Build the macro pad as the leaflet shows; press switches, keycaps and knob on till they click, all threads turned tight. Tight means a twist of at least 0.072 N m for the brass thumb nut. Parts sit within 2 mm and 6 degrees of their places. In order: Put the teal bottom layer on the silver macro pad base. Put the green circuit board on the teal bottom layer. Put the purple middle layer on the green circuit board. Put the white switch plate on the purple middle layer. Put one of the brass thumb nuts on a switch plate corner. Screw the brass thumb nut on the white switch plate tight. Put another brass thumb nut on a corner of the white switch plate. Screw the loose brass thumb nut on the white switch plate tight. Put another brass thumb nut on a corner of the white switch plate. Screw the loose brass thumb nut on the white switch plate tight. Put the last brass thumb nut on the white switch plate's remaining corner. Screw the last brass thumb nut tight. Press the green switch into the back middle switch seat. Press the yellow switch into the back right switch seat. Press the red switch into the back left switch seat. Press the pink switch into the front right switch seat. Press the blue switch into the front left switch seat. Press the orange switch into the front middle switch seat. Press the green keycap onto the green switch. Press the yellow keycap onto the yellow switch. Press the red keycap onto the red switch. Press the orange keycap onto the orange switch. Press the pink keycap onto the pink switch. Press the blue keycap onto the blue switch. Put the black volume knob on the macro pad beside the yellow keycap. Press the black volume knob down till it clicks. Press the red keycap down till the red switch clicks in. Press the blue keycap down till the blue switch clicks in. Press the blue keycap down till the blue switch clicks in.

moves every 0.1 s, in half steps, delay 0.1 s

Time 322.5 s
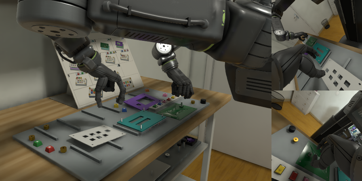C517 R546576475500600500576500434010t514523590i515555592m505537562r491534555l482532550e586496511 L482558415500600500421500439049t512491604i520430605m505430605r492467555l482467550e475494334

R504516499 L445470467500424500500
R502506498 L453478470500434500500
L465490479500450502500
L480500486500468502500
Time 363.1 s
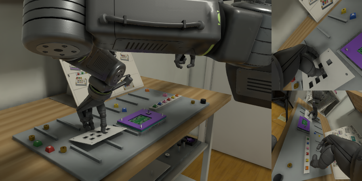C517 R549550490500600500407500463010t515523590i514556591m506536562r492534555l482533550e644500509 L473580418515598488576481438040t513487605i520435605m505433605r492465549l483468545e472501340

L506464499
L518454510502500502500
L534450523503498505500
L557460542507498507500
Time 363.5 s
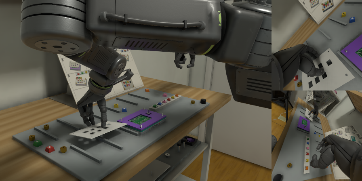C517 R549550490500600500407500463010t515523590i514556591m506536562r492534555l482533550e644500509 L474575418514598488576482438040t512487605i520435605m505433605r492465549l483468545e473499339

L573474555508496510500e489488575
L586488562508496512500e487494595
L589494564510496512500e493494611
L591496565510498512500e502488625
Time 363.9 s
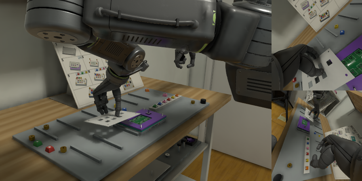C517 R549550490500600500407500463010t515523590i514556591m506536562r492534555l482533550e644500509 L484570427509599493578488439040t512487605i520435605m505433605r492465549l483468545e471497350

L588496562510498510500e513474629
L577498554508498510500e522466625
L565502543507498507500e529468610
L547506532505498505500e527476583
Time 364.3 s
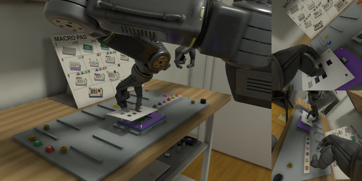C517 R549550490500600500407500463010t515523590i514556591m506536562r492534555l482533550e644500509 L499570438502600498580497440040t512487605i520435605m505433605r492465549l483468545e473494371

L529510518e523486558
R501498496 L515508507502500502500
hold
L500500498502500500500
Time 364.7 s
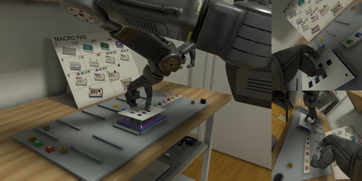C517 R550550490500600500407500463010t515523590i514556591m506536562r492534555l482533550e644500509 L505571442500600500581500441040t512487605i520435605m505433605r492465549l483468545e476490383

hold
hold
hold
hold
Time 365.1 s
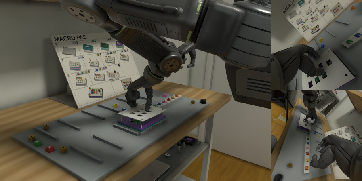C517 R550550490500600500407500463010t515523590i514556591m506536562r492534555l482533550e644500509 L505572442500600501581501441040t512487605i520435605m505433605r492465549l483468545e477490383

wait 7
L498500498504502499500
L498502498509504496500
hold
hold
hold
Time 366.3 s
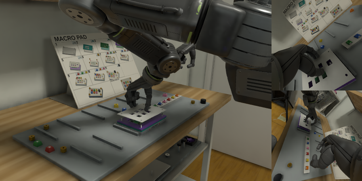C517 R550550490500600500407500463010t515523590i514556591m506536562r492534555l482533550e644500509 L505572443501600504580502440040t512487605i520435605m505433605r492465549l483468545e476491381

hold
hold
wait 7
L501500496502502500500
L501504496
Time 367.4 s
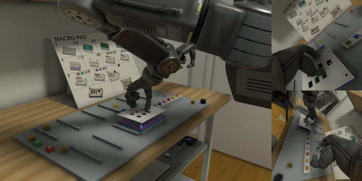C517 R550550490500600500407500463010t515523590i514556591m506536562r492534555l482533550e644500509 L505572443502600505579502439040t512487605i520435605m505433605r492465549l483468545e475491380

L501508496
L500512498
L500512498
L500512498
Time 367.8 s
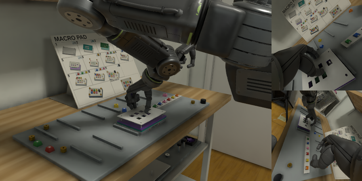C517 R550550490500600500407500463010t515523590i514556591m506536562r492534555l482533550e644500509 L505574442502600505579502439040t512487605i520435605m505433605r492465549l483468545e475493380

L500510498
L502508498
L500506498
L500506498
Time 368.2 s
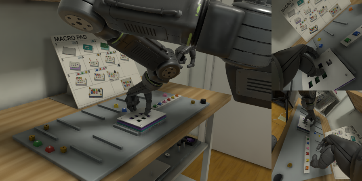C517 R550550490500600500407500463010t515523590i514556591m506536562r492534555l482533550e644500509 L505576443502600505579502439040t512487605i520435605m505433605r492465549l483468545e475494381

L500506498
L500506498
L500504498
hold
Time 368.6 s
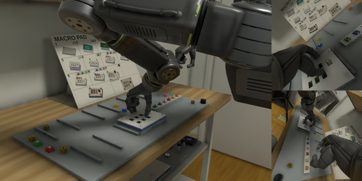C517 R550550490500600500407500463010t515523590i514556591m506536562r492534555l482533550e644500509 L505577443502600505579502439040t512487605i520435605m505433605r492465549l483468545e475495381

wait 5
L500502498t501488498i499506499m500505499l499500500
Lt500496500i500502500m500502500l499500500
Lt500501500i500499500m500499500l501500500
Ll501500500
Lt500503500i500497500m500497500
Lt500504500i500497500m500497500
Lt500504500i500497500
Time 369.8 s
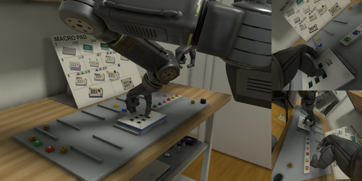C517 R550550490500600500407500463010t515523590i514556591m506536562r492534555l482533550e644500509 L505577443502600505579502439043t512487604i520433605m505431605r492465549l483468545e475496381

Lt500505500i500498500m499500500
Lt500505500m500501500
Lt500505500
L501500496t500505500
L501496496t500505500
L501488496t500505500
